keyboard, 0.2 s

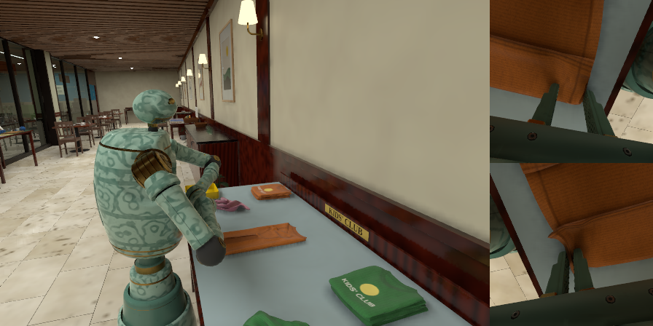R -172 642 1083, 0 100 0, 96 0 27, 8. L -222 641 1232, 6 100 3, -96 6 -26, 36. Base. Camera 659, -1 23 97, 100 3 0

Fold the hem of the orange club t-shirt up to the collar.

R> x3 L> f1
